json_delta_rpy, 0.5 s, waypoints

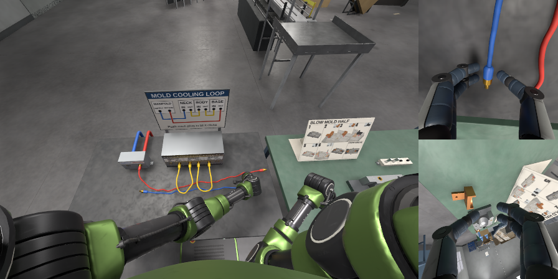R 278 -566 209, 33 -58 -75, 94 11 34, 30, tips 0 -24 145, 12 23 147, -12 23 147. L 389 -249 18, -4 -8 -100, 100 -4 -4, 30, tips 0 24 145, 12 -23 146, -12 -23 147. Base. Camera 104 -7 977, 57 -3 -82, -6 -100 0

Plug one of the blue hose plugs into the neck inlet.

{"right": {"position": {"x": 0.1, "y": 0.4, "z": 0.2}, "rotation": {"roll": -0.1, "pitch": 0.0, "yaw": 0.0}, "thumb": {"thumb_x": 0.0, "thumb_y": 0.1, "thumb_z": 0.0}, "index": {"index_x": 0.0, "index_y": 0.1, "index_z": -0.1}, "middle": {"middle_x": 0.0, "middle_y": 0.1, "middle_z": -0.1}}, "left": {"position": {"x": -0.1, "y": 0.1, "z": -0.7}, "rotation": {"roll": -0.2, "pitch": -0.2, "yaw": 0.4}, "grip": 0.17, "thumb": {"thumb_x": 0.0, "thumb_y": -3.7, "thumb_z": -0.1}, "index": {"index_x": 0.0, "index_y": 4.0, "index_z": 0.0}, "middle": {"middle_x": 0.0, "middle_y": 4.5, "middle_z": 0.0}}, "base": {"forward": 0.3, "left": 0.1, "turn_left": -0.1}}
